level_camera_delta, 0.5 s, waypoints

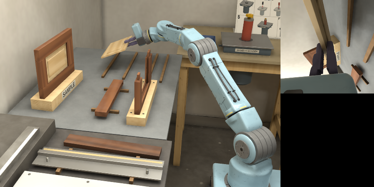R -51 553 1655, -91 39 15, 39 92 -5, 7. Base. Camera 1503, 1 44 90, 100 -2 0

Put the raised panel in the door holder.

R516382352494495451494 B500500500
